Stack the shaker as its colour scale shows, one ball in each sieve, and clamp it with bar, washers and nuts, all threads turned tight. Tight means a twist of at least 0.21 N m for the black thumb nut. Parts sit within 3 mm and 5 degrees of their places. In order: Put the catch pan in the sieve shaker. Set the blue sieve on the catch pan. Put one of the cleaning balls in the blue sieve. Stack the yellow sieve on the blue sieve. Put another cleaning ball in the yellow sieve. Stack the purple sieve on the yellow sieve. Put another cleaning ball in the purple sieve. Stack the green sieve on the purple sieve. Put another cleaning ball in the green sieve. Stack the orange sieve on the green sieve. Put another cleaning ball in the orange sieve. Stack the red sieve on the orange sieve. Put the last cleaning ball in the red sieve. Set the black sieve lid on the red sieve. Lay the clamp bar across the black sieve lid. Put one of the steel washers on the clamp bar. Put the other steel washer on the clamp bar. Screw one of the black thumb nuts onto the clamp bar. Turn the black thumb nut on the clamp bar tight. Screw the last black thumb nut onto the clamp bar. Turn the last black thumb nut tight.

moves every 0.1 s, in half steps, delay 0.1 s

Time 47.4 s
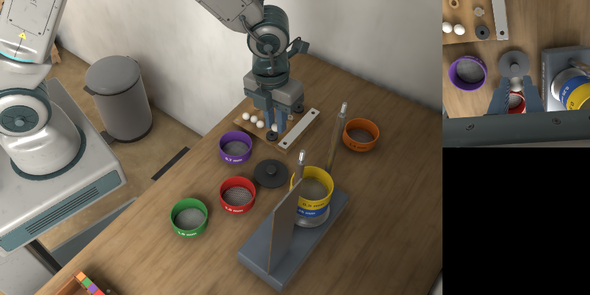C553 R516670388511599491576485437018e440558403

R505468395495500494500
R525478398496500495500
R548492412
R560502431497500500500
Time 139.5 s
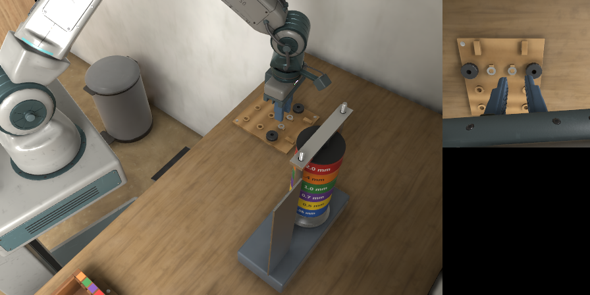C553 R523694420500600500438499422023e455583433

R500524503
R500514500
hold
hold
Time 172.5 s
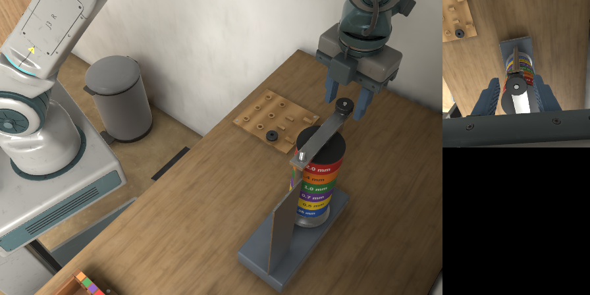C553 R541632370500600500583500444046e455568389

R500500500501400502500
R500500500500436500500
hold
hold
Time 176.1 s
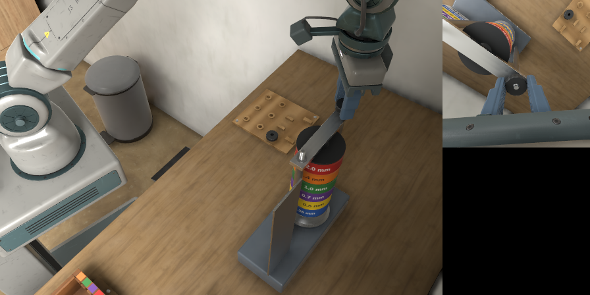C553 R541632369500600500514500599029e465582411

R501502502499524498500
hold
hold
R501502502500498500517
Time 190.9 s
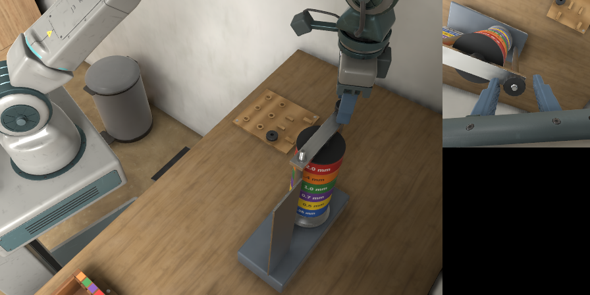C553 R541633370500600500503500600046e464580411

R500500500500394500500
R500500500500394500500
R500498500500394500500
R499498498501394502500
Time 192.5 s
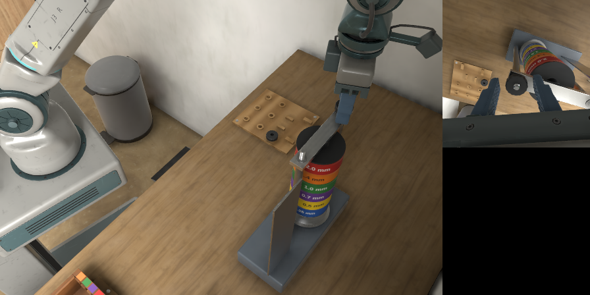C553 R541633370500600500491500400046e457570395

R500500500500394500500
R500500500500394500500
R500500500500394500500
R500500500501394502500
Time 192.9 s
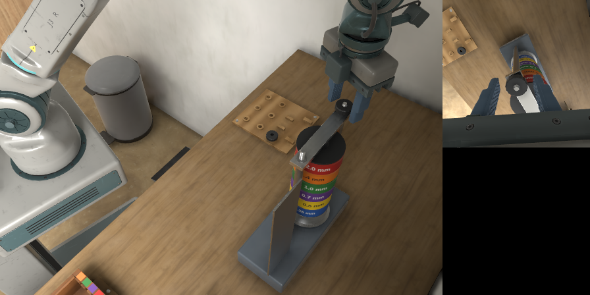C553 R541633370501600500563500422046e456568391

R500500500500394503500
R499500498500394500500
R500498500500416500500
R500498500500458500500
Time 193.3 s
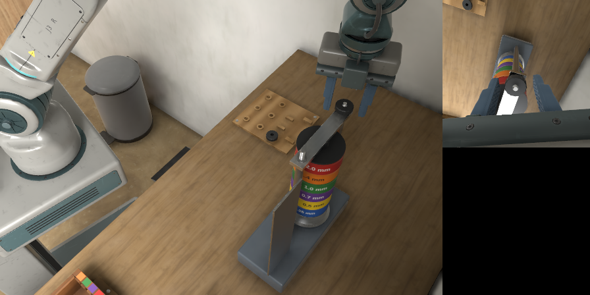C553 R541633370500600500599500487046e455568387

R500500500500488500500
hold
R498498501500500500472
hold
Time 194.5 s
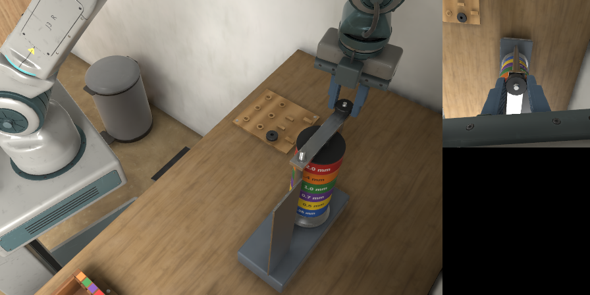C553 R541632370500600500575500433029e456569391

R500502500499612498500
R500502500499610498500
R500502500500610500500
R498502501500612500500e508510527
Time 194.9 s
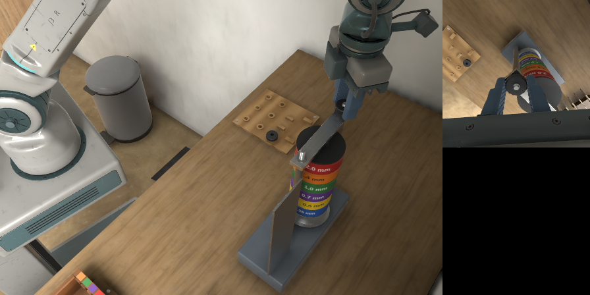C553 R541632370500600500504500400029e457570395

R498502501500612500500
R500502503500610500500
R500502503500610500500
R500502503500610500500
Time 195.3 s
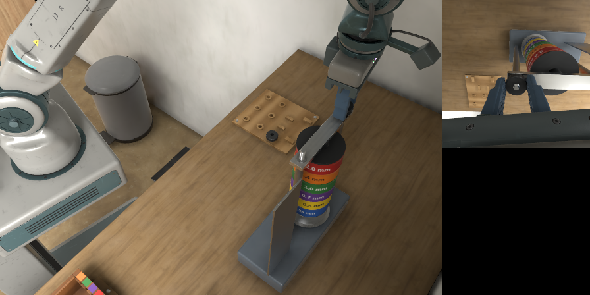C553 R541632369500600500430500428029e459572400

R500502503498610501500
R500502503498612501500
R500502503500612500500
R500502503500610500500e510518525
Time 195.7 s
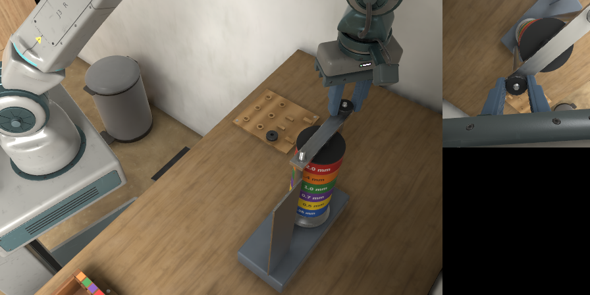C553 R541632369500600500400500501029e460574403

R500502503498610501500
R500502503498610501500
R501502502500612500500
R500502500499612498500
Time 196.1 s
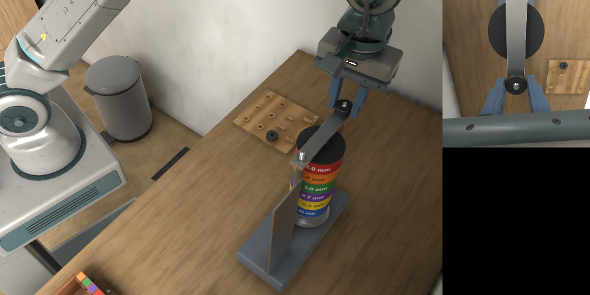C553 R541632370500600500430500572029e462578408

R498502501500590500500
R497502500500548500500
hold
R498502501
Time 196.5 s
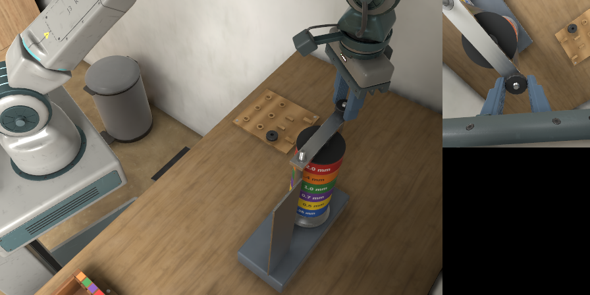C553 R541632369501600500473500596029e463579410

hold
R498502501500518500500
R498502501500550500500
R498502501500574500500
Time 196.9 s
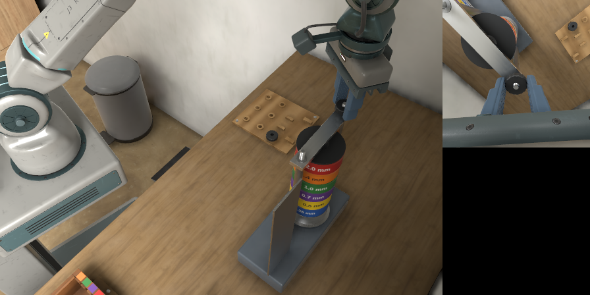C553 R541632369501600500483500598029e463580410

R500502503500582500500e512520516
R500502503500568500500
R500502503498536501500
hold
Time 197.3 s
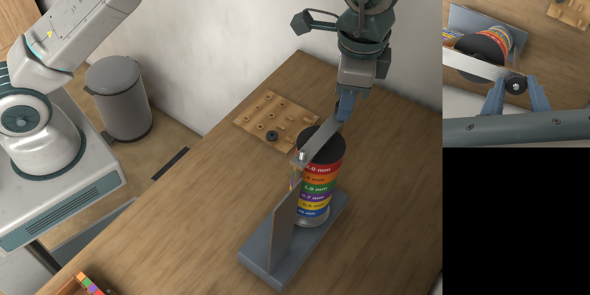C553 R541632369501600500531500595030e465583413

hold
R500502503501500502511
hold
R500502500500500500500
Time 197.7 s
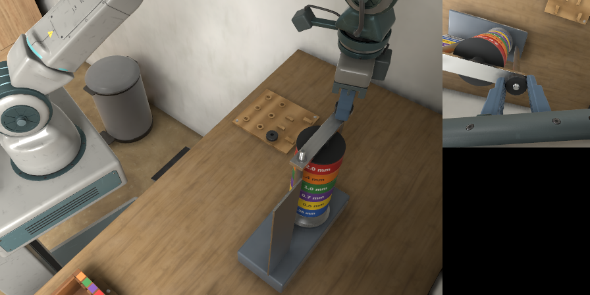C553 R541633370500600500533500594040e465583413

hold
hold
hold
R500500500500460500500
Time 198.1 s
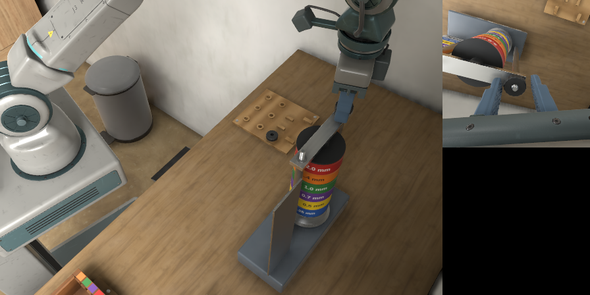C553 R541633370500600500533500594040e465583413

R500498500500418500500
R500498500500400500500
R500500500500400500500
R500500500501400502500
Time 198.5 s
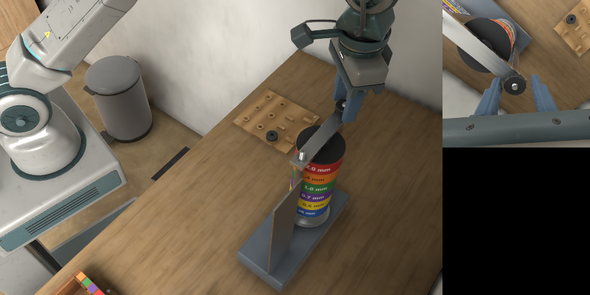C553 R541633370500600499469501595040e463579410

R500498500501406502500e495488486
R499500498500440500500
R500500500500476500500
hold
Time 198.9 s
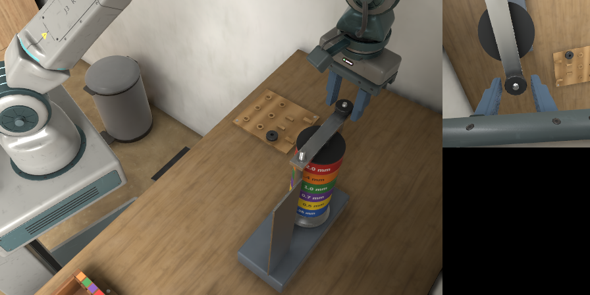C553 R541633370500600500431500572040e462577408

R502500499500500500478
R500500500
hold
hold
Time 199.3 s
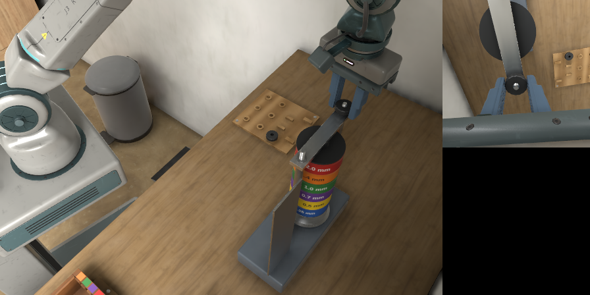C553 R541633370500600500430500572029e462578408

R498500501500506500500
R498500501500538500500
R498500501500570500500
R498500501500588500500
R498500501500592500500
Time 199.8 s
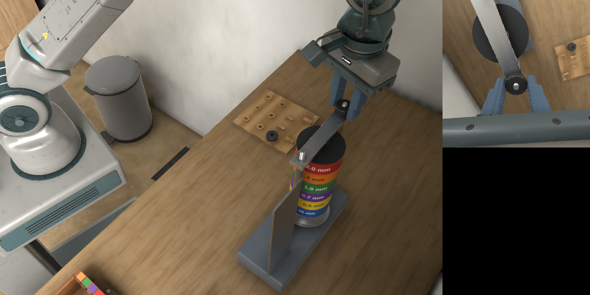C553 R541633370500600500456500590030e463579409

R498500501499594498500
R498500501499588498500e509518518
R500500503500556500500
hold
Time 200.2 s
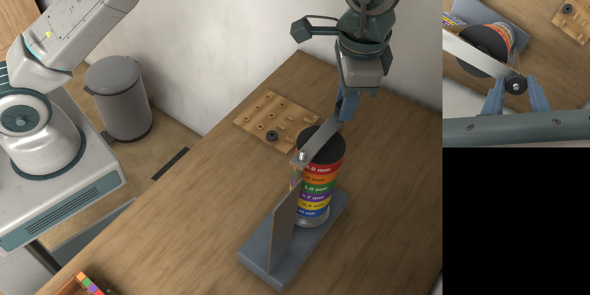C553 R541633369500600500517500599030e465582412

hold
hold
R500500503500502500511
hold
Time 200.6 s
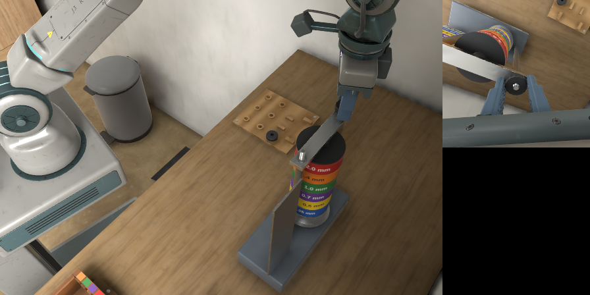C553 R541633369500600500521500598031e465582412

hold
hold
hold
hold
R499482498
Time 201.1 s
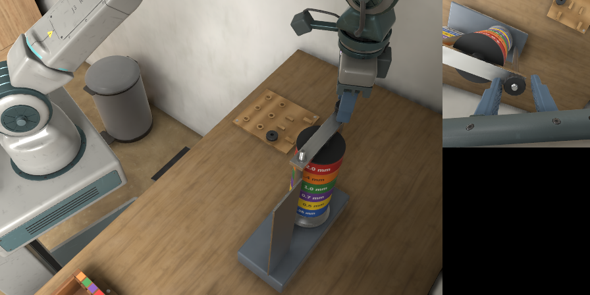C553 R541633370500600500522500598040e465582412

R496462501
R483458513
R466472528500498500500
R448492550500484500500
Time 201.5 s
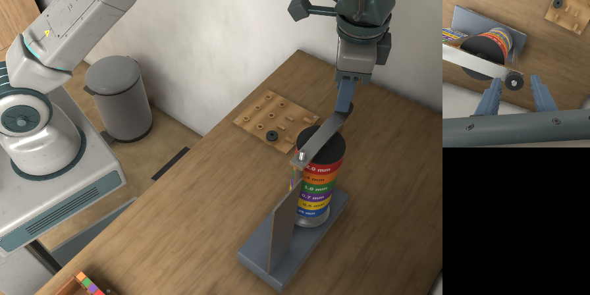C553 R538626372500600500521500598040e461578414

R436512564500464500500
R444542566500434500500
R461566558500408500500
R476584551500396503500e469484522
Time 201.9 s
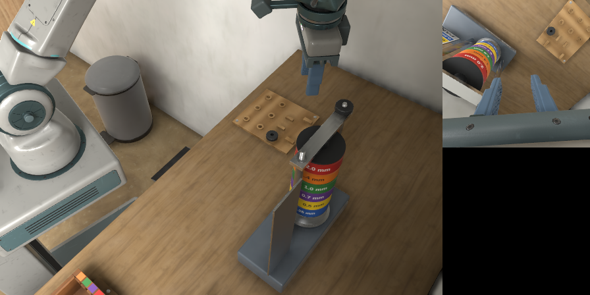C553 R527634385501600500477500597040e448570424

R482590549501394502500e481492515
R485592547500394500500
R487590545500394500500
R487590545500394500500
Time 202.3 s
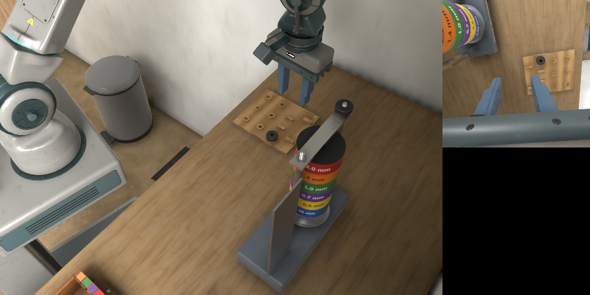C553 R523653395500600500416500554040e445569425

R485590547500394500500
R485590547503394500500
R485590547501394502500
R487592545500394500500
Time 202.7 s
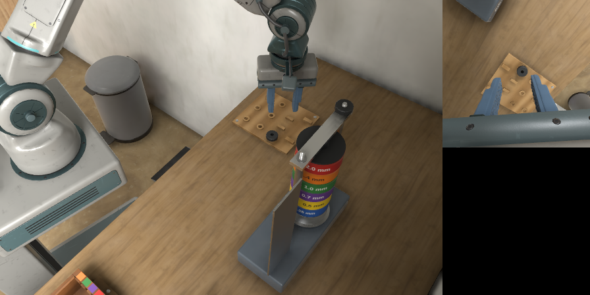C553 R520672405500600500402500480040e447569424

R486592544502394499500
R488586534502400499500
R493580523500412500500
R495564514500444500500
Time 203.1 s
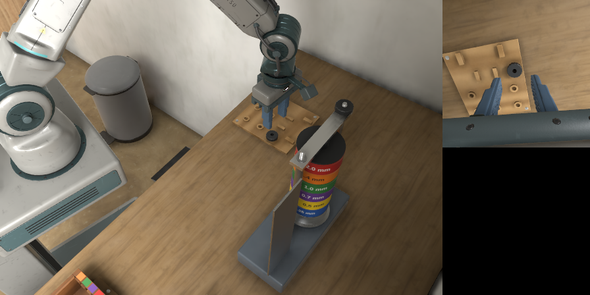C553 R517691412500600499439500420040e453573422

R498542507500476500500
R500524503
R500514500
R500506500
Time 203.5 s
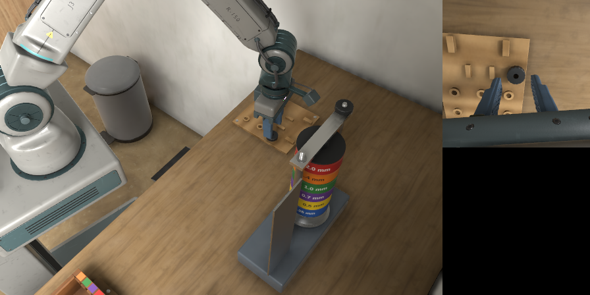C553 R517697413500600499448500414040e456576422

hold
hold
R500516500
R500532500
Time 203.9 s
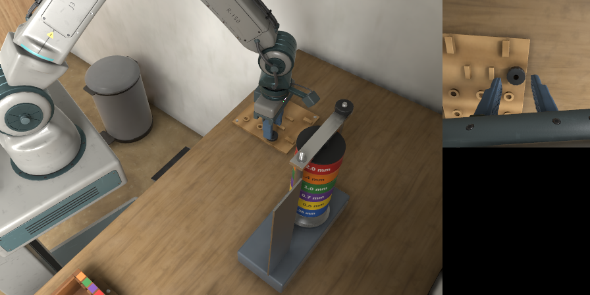C553 R517699413500600499448500415040e456577422

R500536500
R500526500
hold
R500504500
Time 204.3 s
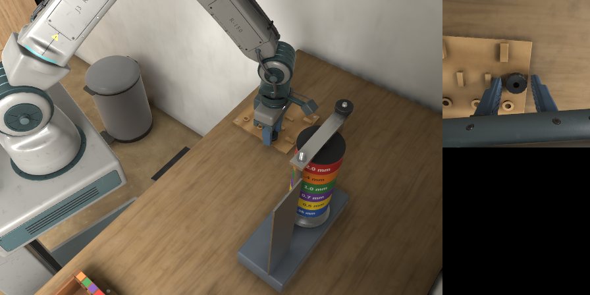C553 R517704413500600499448499415040e459580422

hold
R500500500501500502478
hold
hold
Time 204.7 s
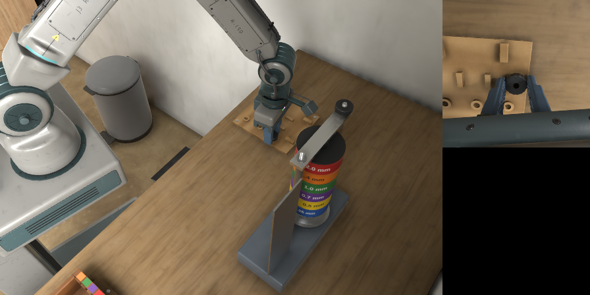C553 R517704413499600500448500415029e459580422

hold
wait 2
R500480500
R499458498500496500500e477476503
R497430490502470499500
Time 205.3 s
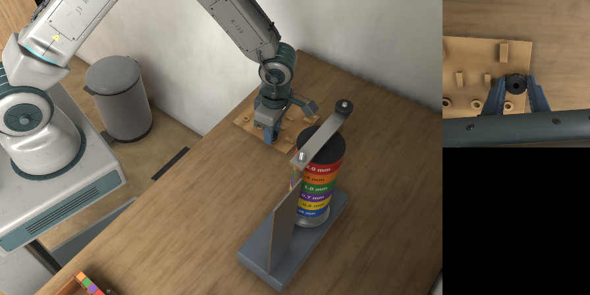C553 R517702413500600500448500414029e457578422

R494412476500442500500
R491404459500418500500
R487406447500404500500
R484410439500398500500
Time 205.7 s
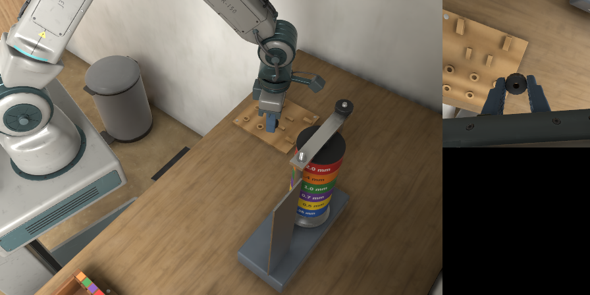C553 R516684407500600500492500400029e448566411

R484410437500396500500
R484412437498396501500
R485412438498396501500
R487412437500396500500
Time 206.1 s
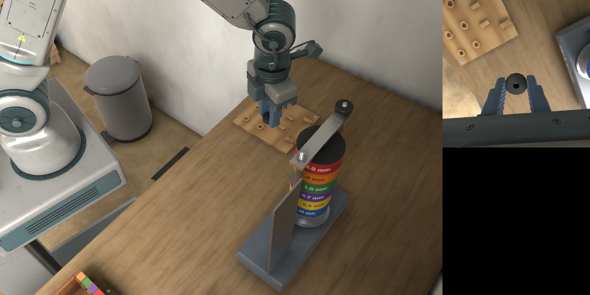C553 R512665394500600500562500422029e438556398

R487412434500396500500
R492416431498396501500
R498420428498396501500
R504424424501396502500
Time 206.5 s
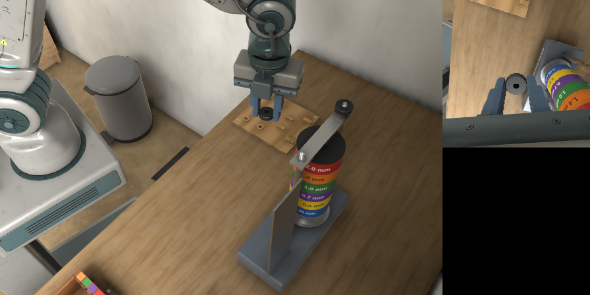C553 R510647380500600500599500486029e430552389

R511430419501396502500
R517436414500396500500
R522442414500398500500
R525450418500410500500
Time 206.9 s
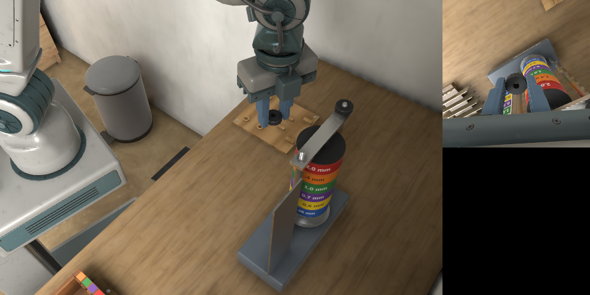C553 R513632363500600500582500557029e430552381

R525462428500426500500
R520474447500456500500
R512482466
R508488481
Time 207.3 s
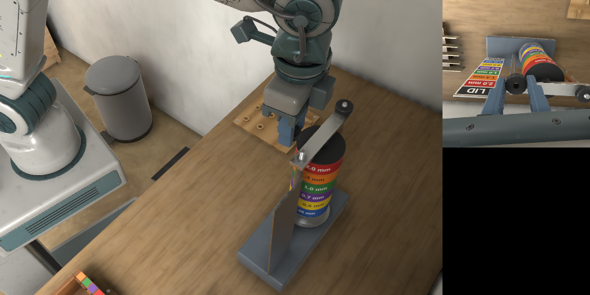C553 R518625349500600500550500587029e435555376

R504494489
hold
hold
hold
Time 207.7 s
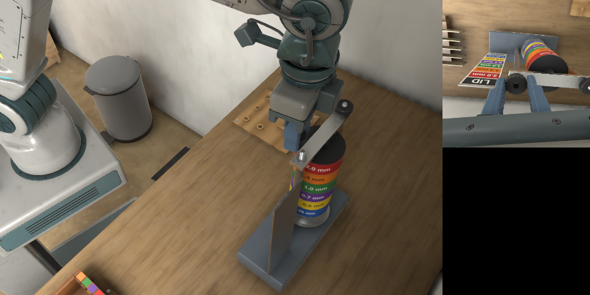C553 R518624347500600500550500587029e435556375

R509506495
R517512489
R517516489
R508516494
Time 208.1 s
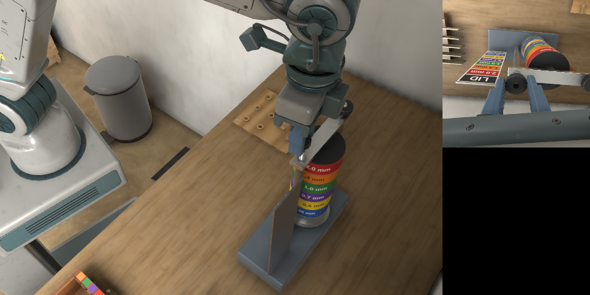C553 R521626346500600500550500587029e438557374

R503514498
R500514500
R500510500
hold
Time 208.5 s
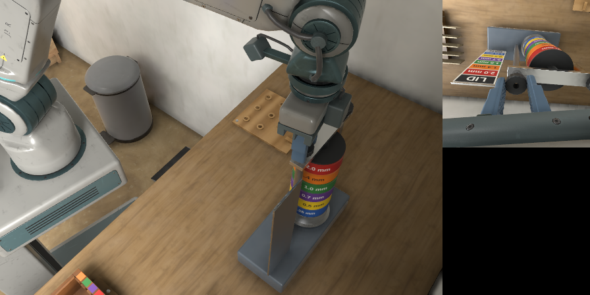C553 R521628346500600500550500587029e439558374

hold
hold
R500506500
R500514500
R500516500
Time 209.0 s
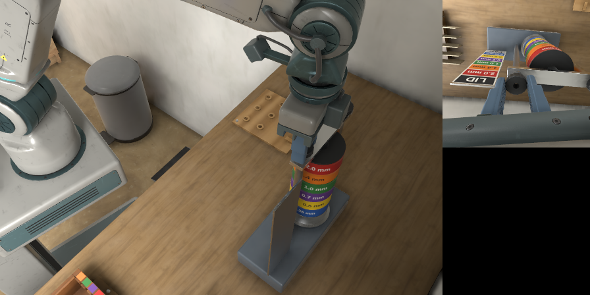C553 R521629346500600500550500587029e439558374

R500512500500506500500
R500506500500542500500
R500502500499584498500
R500502500500606500500e508500524
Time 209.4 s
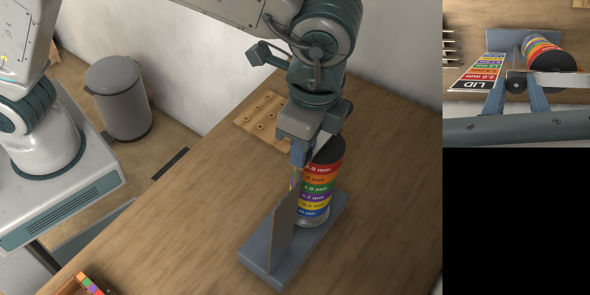C553 R521631346500600500566500575028e439558375

R500502500500610500500
R500502500500610500500
R501502502500610500500
R501502502498610501500
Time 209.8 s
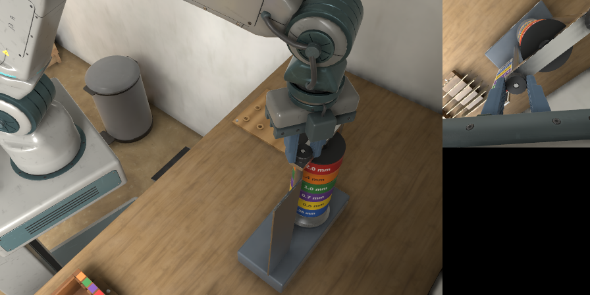C553 R521631346500600500600500505028e441558379

R501502502500610500500
R503502500500610500500
R503502500500610500500
R503502500499610498500
